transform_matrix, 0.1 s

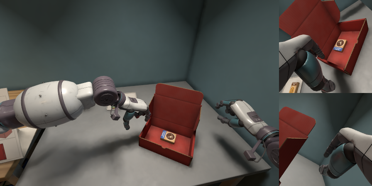R 697 -322 198, 74 19 -65, 62 17 76, 15, tips 22 33 153, 23 83 155, 9 54 93. L 663 56 132, 9 0 -100, -53 85 -4, 54, tips 21 -7 153, 21 -109 155, 9 -54 93. Base. Head 5 34. Camera 228 8 600, 83 7 -56, 9 -100 0
right matrix: -0.254 0.623 0.740 0.697 0.967 0.173 0.187 -0.322 -0.011 0.763 -0.647 0.198; gripper: 0.015; thumb: 0.022 0.033 0.153; index: 0.023 0.083 0.155; middle: 0.009 0.054 0.093
left matrix: -0.842 -0.531 0.090 0.663 -0.533 0.846 0.004 0.056 -0.079 -0.045 -0.996 0.132; gripper: 0.054; thumb: 0.021 -0.007 0.153; index: 0.021 -0.109 0.155; middle: 0.009 -0.054 0.093
base: 0.000 0.000 0.000
head: 0.087 0.595

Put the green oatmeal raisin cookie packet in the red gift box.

right matrix: -0.253 0.624 0.740 0.697 0.967 0.173 0.186 -0.322 -0.012 0.762 -0.647 0.198; thumb: 0.021 0.034 0.153
left matrix: -0.748 -0.663 0.033 0.674 -0.663 0.749 0.006 0.083 -0.028 -0.017 -0.999 0.135; index: 0.021 -0.108 0.155
